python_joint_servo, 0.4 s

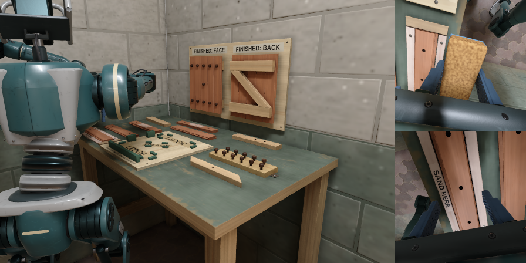R joints 92 17 -88 81 -89 92 33, 504 -43 80, 0 0 -100, 50 -87 0, 72. L joints 123 10 -109 106 -61 71 -64, 351 -23 132, 1 1 -100, -50 86 0, 51. Torso joints 311. Base. Camera -855 -307 361, 95 -18 -26, -19 -98 -1
right.servo_j([1.598, 0.303, -1.542, 1.406, -1.548, 1.609, 0.580])
right.gripper.move(0.072)
left.servo_j([2.139, 0.166, -1.895, 1.850, -1.070, 1.247, -1.109])
left.gripper.move(0.051)
torso.move(0.311)
base.move(0.000, 0.000, 0.000)

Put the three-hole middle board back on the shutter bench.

right.servo_j([1.526, 0.299, -1.582, 1.398, -1.604, 1.539, 0.586])
left.gripper.move(0.041)
